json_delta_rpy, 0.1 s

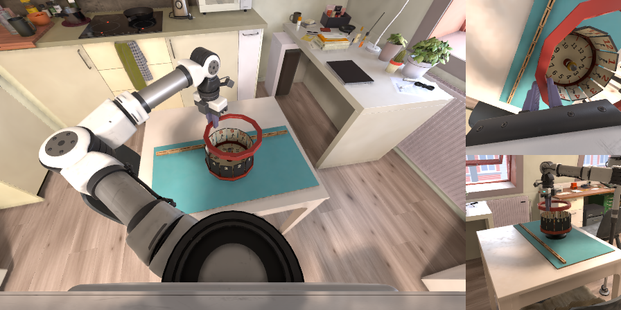R 722 75 965, 0 0 -100, -60 -80 0, 16. Base. Head 0 54. Camera 243 0 1421, 59 0 -81, 0 -100 0

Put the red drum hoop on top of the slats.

{"arm": {"position": {"x": -1.1, "y": 3.5, "z": -10.9}, "rotation": {"roll": 0.1, "pitch": -0.2, "yaw": 0.3}, "grip": 0.00}}
